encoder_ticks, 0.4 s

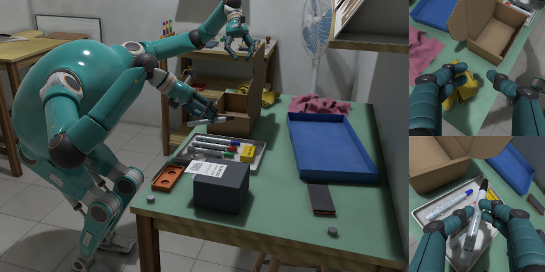R joints 81 73 -7 121 71 -85 84, 596 -219 110, 68 31 -66, 69 -56 45, 8, tips 0 -13 145, 12 11 145, -12 14 147. L joints 108 80 -29 93 108 -89 76, 589 214 186, 32 -56 -77, -87 -50 0, 30, tips 0 24 146, 12 -23 147, -12 -23 147. Torso joints 242. Base. Camera 895 -1217 548, -27 86 -43, 95 30 1
2965,2881,1965,3424,2850,1078,3002,8,0,-13,145,12,11,145,-12,14,147,3278,2954,1723,3101,3273,1033,2915,30,0,24,146,12,-23,147,-12,-23,147,242,0,0,2048

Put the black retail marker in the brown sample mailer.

3081,2791,1864,3369,2870,1086,2847,4,0,-10,144,12,10,145,-12,10,145,3278,2954,1723,3101,3274,1033,2915,31,0,24,146,12,-23,147,-12,-23,147,242,0,0,2048
